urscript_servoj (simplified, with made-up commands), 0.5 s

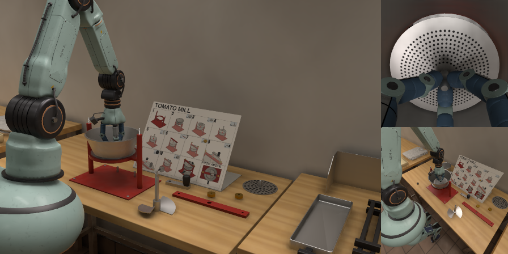R joints -8 11 131 -3 30 -43, 332 45 149, -1 -1 -100, 59 80 -1, 5, tips 0 -11 146, 9 6 146, -8 6 146. Torso joints 259. Base. Camera -696 -895 616, 83 49 -27, 51 -86 3
servoj([-0.1337, 0.1967, 2.2808, -0.0564, 0.5210, -0.7532])
rq_move(245)
set_thumb([0.000, -0.011, 0.146])
set_index([0.009, 0.006, 0.146])
set_middle([-0.008, 0.006, 0.146])
set_torso([0.259])
set_base([0.000, 0.000, 0.0000])

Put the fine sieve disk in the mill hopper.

servoj([-0.1329, 0.2303, 2.2873, -0.0603, 0.4798, -0.7495])
rq_move(229)
set_thumb([0.000, 0.009, 0.134])
set_index([-0.017, -0.008, 0.127])
set_middle([0.016, -0.007, 0.128])
set_base([0.000, 0.000, -0.0001])
